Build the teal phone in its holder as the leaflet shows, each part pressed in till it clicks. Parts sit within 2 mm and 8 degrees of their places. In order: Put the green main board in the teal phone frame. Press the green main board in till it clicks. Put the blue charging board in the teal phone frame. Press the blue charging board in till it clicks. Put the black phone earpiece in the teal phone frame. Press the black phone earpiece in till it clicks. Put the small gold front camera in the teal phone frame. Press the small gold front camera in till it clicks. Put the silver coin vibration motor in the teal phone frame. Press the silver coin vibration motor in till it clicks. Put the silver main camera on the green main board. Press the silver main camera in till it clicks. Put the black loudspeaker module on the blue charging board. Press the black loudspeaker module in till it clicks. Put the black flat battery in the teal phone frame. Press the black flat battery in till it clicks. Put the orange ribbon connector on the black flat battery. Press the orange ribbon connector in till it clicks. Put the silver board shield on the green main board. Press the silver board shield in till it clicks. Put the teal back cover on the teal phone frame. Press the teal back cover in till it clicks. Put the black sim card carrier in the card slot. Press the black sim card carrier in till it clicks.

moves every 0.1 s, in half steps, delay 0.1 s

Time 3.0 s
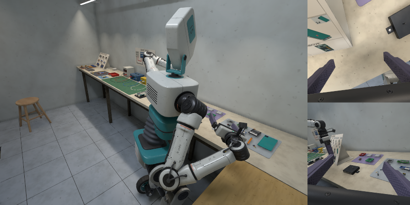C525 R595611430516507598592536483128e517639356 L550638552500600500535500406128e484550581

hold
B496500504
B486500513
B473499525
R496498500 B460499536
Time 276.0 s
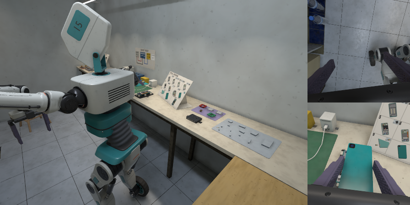C525 R464630628561558554566500425076e405630531 L333638417500600500552500585128e351549347

R501578502
R500550500
R498524501
hold
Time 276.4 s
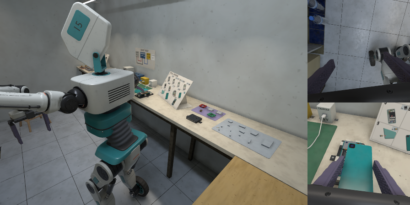C525 R464642629561557554566500425076e408635526 L333638417500600500552500585128e351549347

hold
hold
hold
R511510521
R522520543
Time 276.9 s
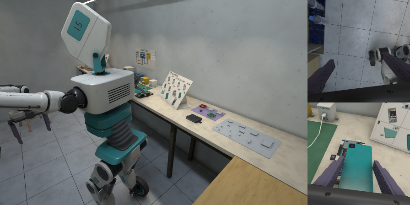C525 R464643631561558554566500425076e409635527 L333639417500600500552500585128e351549347

R526522552
R523522551
R524520548
R523522546503500501500
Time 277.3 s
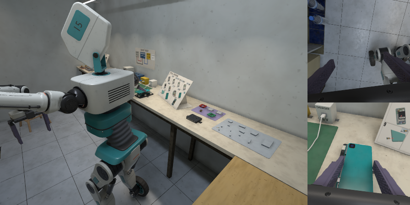C525 R470648642561558554566499425076e414635537 L333638417500600500552500585128e351549347

R513518529
R505514509500500500500
R500514500
R499514498
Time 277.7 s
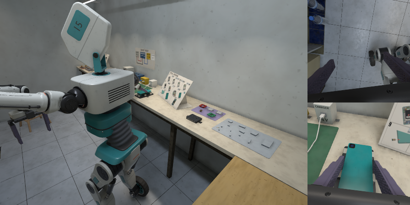C525 R472652646562558554566500425076e416635539 L333638417500600500552500585128e351549347

R499512498
R500508500
hold
R500502500500500500506
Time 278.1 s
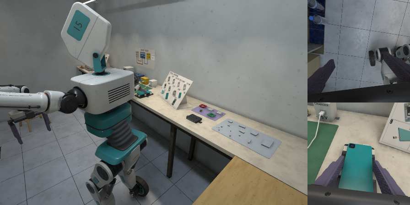C525 R472653646561558554566500425076e416636539 L333638417500600500552500585128e351549347

hold
hold
hold
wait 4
R500492500
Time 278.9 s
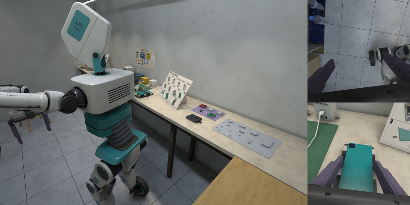C525 R472654646561558554566500425082e416636539 L333638417500600500552500585128e351549347

R500484500500500500460
R500488500500500500460
R501496502500500500460
hold
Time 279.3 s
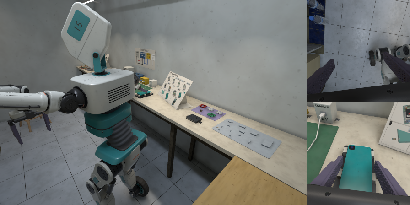C525 R472652646561558554566500425067e416635539 L333638417500600500552500585128e351549347

R500500500500500500469
hold
R500500500500500500494
hold
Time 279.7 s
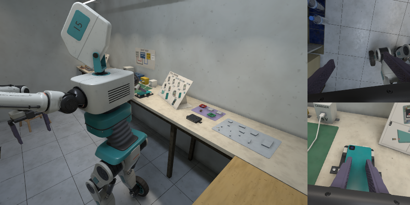C525 R472652646561558554566500425030e416635539 L333638417500600500552500585128e351549347

hold
R500502500
R500504500
R502506499
R500506500
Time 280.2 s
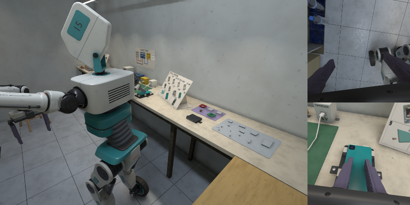C525 R472652646561558554566500425030e416635539 L333638417500600500552500585128e351549347

R499508498
R498516496
R496522497
R496530497
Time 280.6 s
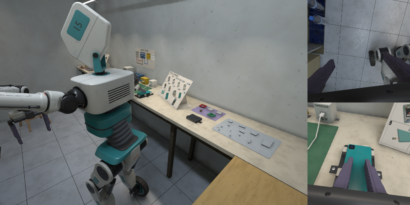C525 R472653646562556555566501425030e416636538 L333639417500600500552500585128e351549347

R496536497
R496540497
R496540497
hold
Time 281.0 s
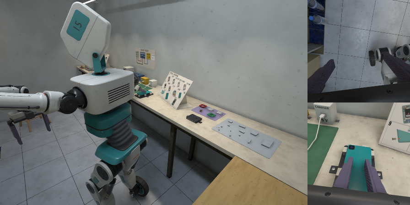C525 R472653646563554556566501425030e417637537 L333639417500600500552500585128e351549347

hold
R497522499
R500500500e499494512
R501462502e495484521
R504420498
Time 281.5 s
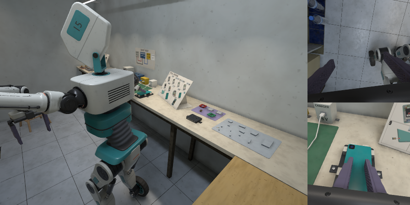C525 R472652646562557554566500425030e416635539 L333639417500600500552500585128e351549347

R505410479497498504500
R510420462494496505500
R516434443493494508500
R520446429491494509500
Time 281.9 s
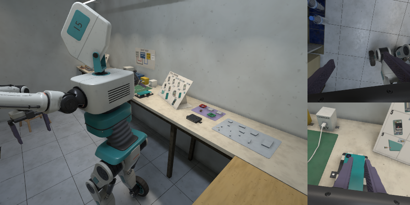C525 R474633640558561554568500426030e411629542 L333638417500600500552500585128e351549347

R522454424489494510500
R523458421488492511500
R522464419488492511500
R522470419488494511500
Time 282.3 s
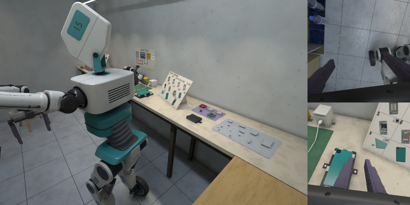C525 R478623622549569552572501431030e406624544 L333638417500600500552500585128e351549347

R519478435488494508500
R512486458493496504500e505488520
R508494480496500502500
hold
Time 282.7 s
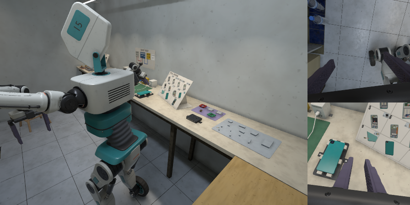C525 R481619610543575550575500434030e406621548 L333638417500600500552500585128e351549347

hold
hold
R500500500
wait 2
R502500499
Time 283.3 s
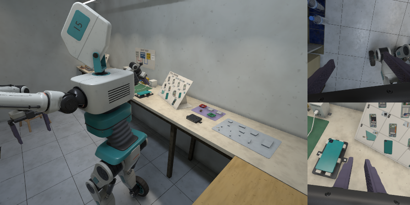C525 R482619610544575550575500434030e406620548 L333638417500600500552500585128e351549347

hold
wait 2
B499500497
B496500488
B491500476
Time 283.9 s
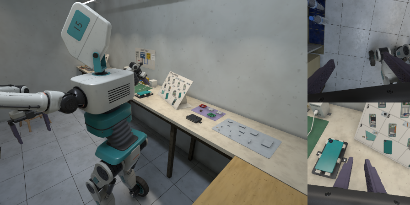C525 R483619609544575549574500433030e409620548 L333639418500600500553500585128e350549348

B486500465
R504500498 L501500502 B482501454
R504500498 B479501445
B477501437
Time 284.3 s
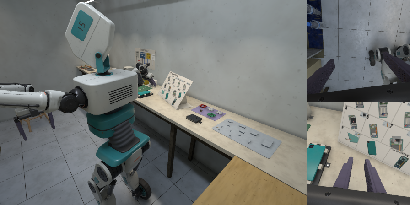C525 R508619598550575543566500425030e429620547 L336639427500600500563500578128e343549357

B475502431
R502500499 B473502427
L500500500 B472502426
B473502426
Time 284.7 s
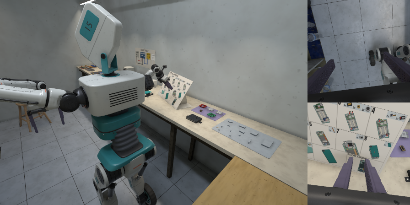C525 R548619572558575532548500412030e460620539 L342639442500600500578500563128e334549373

B474502429
B475502434
B477501440
B481501448
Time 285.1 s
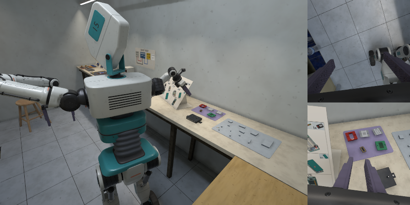C525 R581619538563575519528501404030e487620525 L352639456500600500590500544128e329549390

R499500503 B485501458
B489500469
R496500502 L499500498 B493500480
hold
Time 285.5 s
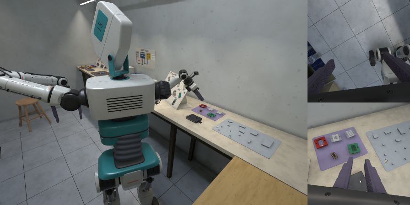C525 R596619517565575511516501401030e499620517 L359638462500600500594500533128e328549398

hold
R499498503
R501500502 L500500500
hold
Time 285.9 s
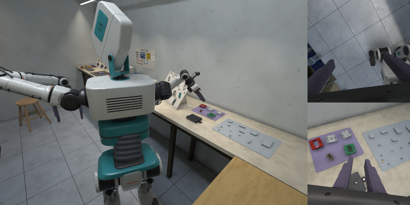C525 R596619516565575511516500401030e499620517 L359639463500600500594500533128e328549397

hold
hold
R512482505501500497500
R524462512502500495500
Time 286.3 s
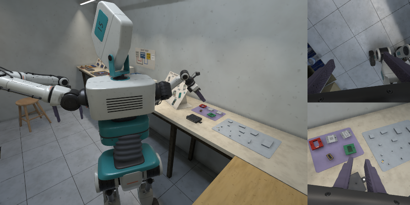C525 R597617517566575511515500401030e500620517 L359639463500600500594500533128e328549397

R540442518501500493500
R556426521500500491500
R569424521501498493500
R576430518501494497500
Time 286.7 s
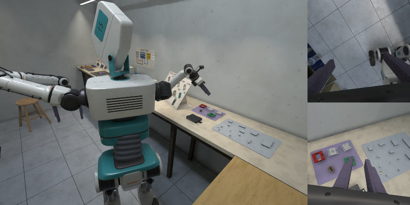C525 R609602521569571511516500401030e512609524 L359639463500600500594500533128e328549397

R581440510501490502500
R586448506500486504500e592432509
R590456501498482505500e597432498
R592464496497478508500e595430488
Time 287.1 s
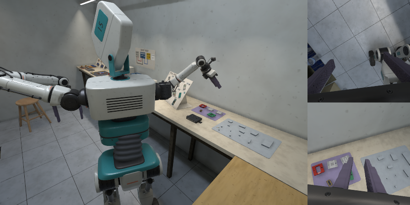C525 R628590522565574517525500403030e533593526 L359639463500600500594500533128e328549397

R593472489497476508500e599430475
R593478480497474508500
R593486471499470507500
R591494463498468505500
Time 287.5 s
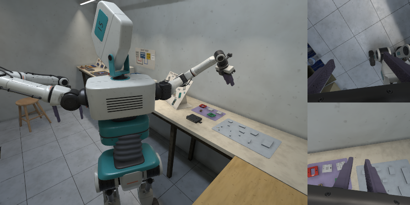C525 R649586518554580527544500410030e555577518 L359639463500600500594500533128e328549397

R584502453499468503500
R579510447500466500500
R572518439503464496500
R562528433504464496500e563488412
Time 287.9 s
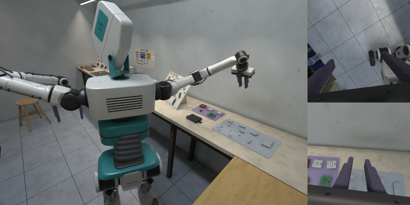C525 R666588505544581539566500425030e574570499 L359639463500600500594500533128e328549397

R552538429505466493500e558504410
R541548430507466492500e550522408
R527564437508468494500
R510578448506470495500
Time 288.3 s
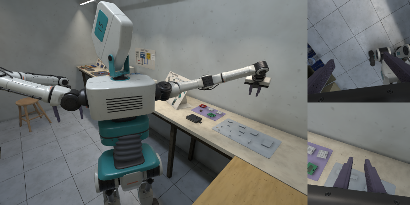C525 R675600490535578553583501444030e585574479 L359638462500600500594500533128e328549397

R486584469504470496500
R463588485502472499500
R444582499500474500500
R430576504500476500500
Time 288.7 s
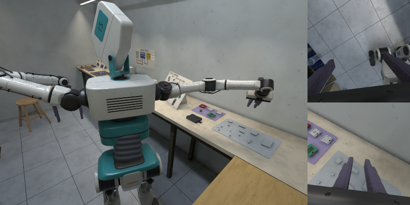C525 R668619486524575562593500463030e585574479 L359638462500600500594500533128e328549397

R420570505502476499500
R416566502504476498500
R413562501504478500500
R412558499507478501500
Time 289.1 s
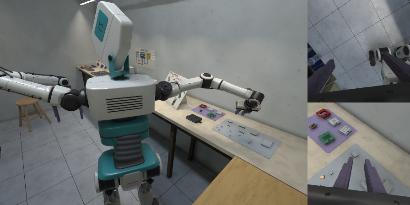C525 R649634487514572568598499480030e582570487 L359638462500600500594500533128e328549397

R411556498507478501500
R411556496509478500500
R413558497509478500500
R421560495507480501500
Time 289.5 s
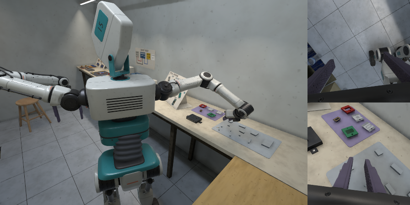C525 R629647487503566575600499497030e582570487 L359639462500600500594500533128e328549397

R451552496505488502500
R480540496
R496522497
R501506497498498501500
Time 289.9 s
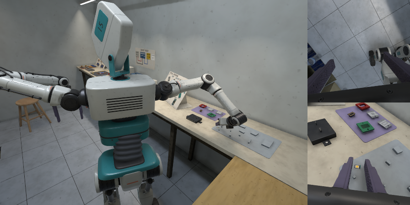C525 R623656487499564577600500502030e583572484 L359638462500600500594500533128e328549397

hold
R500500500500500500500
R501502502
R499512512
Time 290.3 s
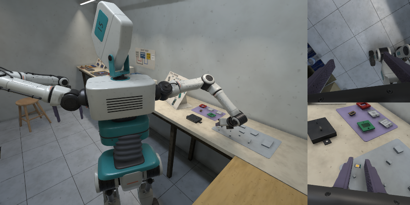C525 R623656487498564577600500503030e583573484 L359639463500600500594500533128e328549397

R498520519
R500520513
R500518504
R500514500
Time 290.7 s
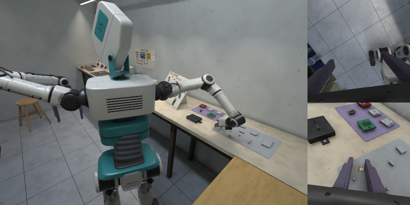C525 R622661490498564577600500503030e584573484 L359639463500600500594500533128e328549397

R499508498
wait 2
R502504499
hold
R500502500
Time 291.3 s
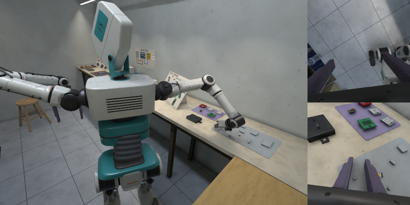C525 R622661490498564577600500503030e584573483 L359639462500600500594500533128e328549397

R500492500
R505478497
R526460489497494499500
R549456482497486499500
R563486477500484500500
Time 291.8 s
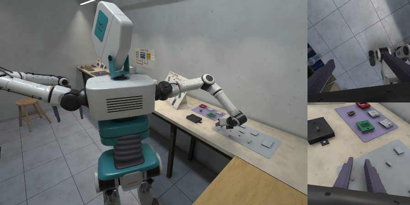C525 R627655488496565576600500506030e584574482 L359639463500600500594500533128e328549397

R560518477500486500500
R537520484500492500500
hold
R503500501
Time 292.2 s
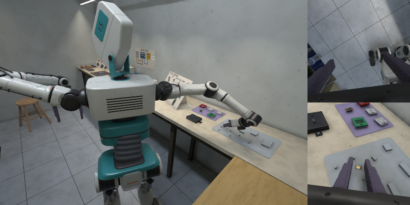C525 R636656484488565575599501515030e588582472 L359638462500600500594500533128e328549397

hold
R501502502
R499510507502502499500
R500518513504502498500
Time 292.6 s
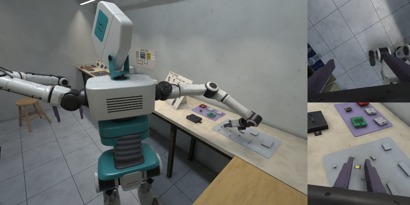C525 R637657484489565575599500515030e587582473 L359638463500600500594500533128e328549397

R500520509
R501518502
R500512500
R500508500
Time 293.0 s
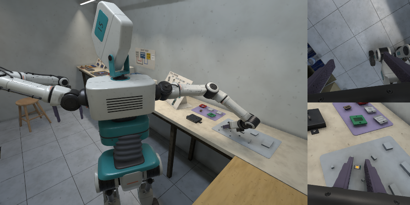C525 R637661486490564576599499514030e588583471 L359638462500600500594500533128e328549397

hold
hold
R498502496
R498500496
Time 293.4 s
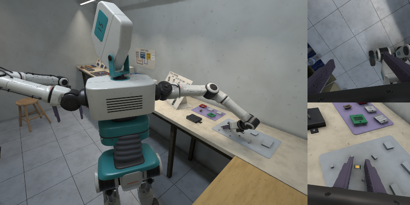C525 R636661486490564576599499514030e588583471 L359639462500600500594500533128e328549397

hold
R502502499
R499502498500500500497
R499502498
hold
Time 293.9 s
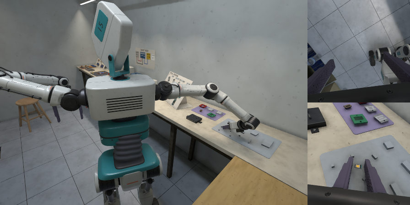C525 R636661486490564576599499514030e588583471 L359639462500600500594500533128e328549397

R500502500500500500497
hold
R500502500500500500497
hold
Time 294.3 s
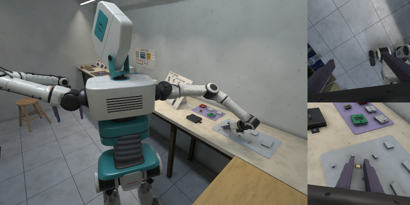C525 R636661486490564576599499514022e588583471 L359639462500600500594500533128e328549397

R502502499500500500497
hold
R500502500498500501497
hold
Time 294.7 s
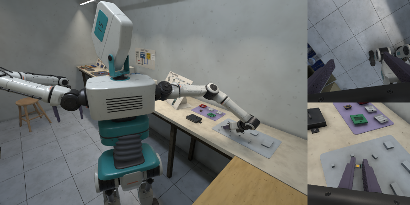C525 R636661486490564576599500514018e588584471 L359639462500600500594500533128e328549397

hold
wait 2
R499482498500502500500
R498466496500506500500
R495468487500516500500
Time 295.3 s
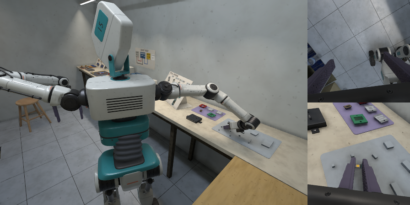C525 R636658485490564576599500513017e587581473 L359638462500600500594500533128e328549397

R494482474500528500500
R493490468500534500500
R493492468500536500500
R494494470500534500500
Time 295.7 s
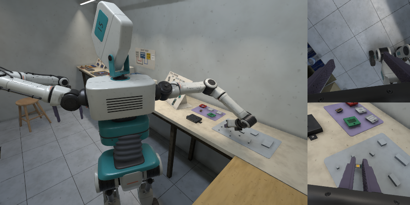C525 R635655479508564576600499490017e585576479 L359638462500600500594500533128e328549397

R492496471500534500500
R491498469500534500500
R493500468500534500500
R493502468501534502500
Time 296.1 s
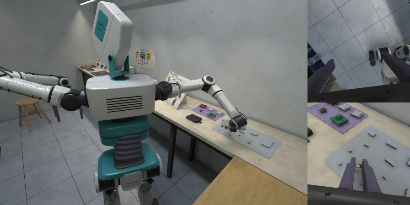C525 R633654472528564571593499464017e584573483 L359639462500600500594500533128e328549397

R494502470501534502500
R494504470500534500500
R493506468500534500500
R492506466500536500500
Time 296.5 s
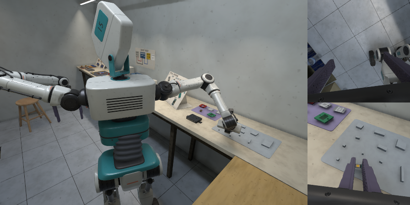C525 R631654465546564561580500440017e583571485 L359639462500600500594500533128e328549397

R493506468500534500500
R493504477500526500500
R495504485500516500500
R498502492500508500500
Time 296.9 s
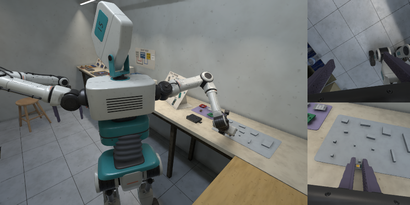C525 R630655459559564549564500424017e582569487 L359639462500600500594500533128e328549397

hold
hold
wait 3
R501500502
hold
